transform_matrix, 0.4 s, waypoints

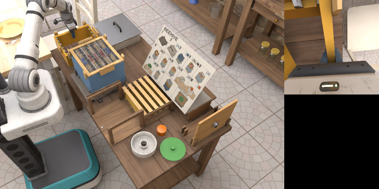R 393 561 91, 1 1 -100, -12 99 1, 18. Base. Camera 226 -966 1288, 25 56 -79, 91 -42 0
matrix: -0.993 -0.118 0.005 0.393 -0.118 0.993 0.008 0.561 -0.006 0.007 -1.000 0.091; gripper: 0.018
base: 0.000 0.000 0.000

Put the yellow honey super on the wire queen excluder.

matrix: -0.996 0.089 0.007 0.423 0.088 0.996 -0.021 0.569 -0.009 -0.021 -1.000 0.247; gripper: 0.009
